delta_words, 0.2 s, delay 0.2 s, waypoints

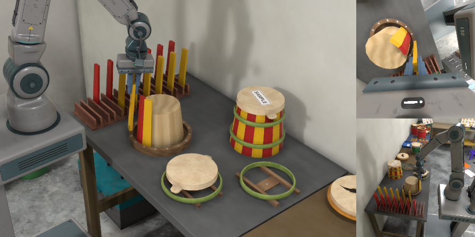R -142 865 1509, -12 99 3, -96 -11 -25, 10. Camera 1071, 0 54 84, 100 -1 0

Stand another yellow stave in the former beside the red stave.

R right 8 down 6 away 2 tipaway 0 close 10
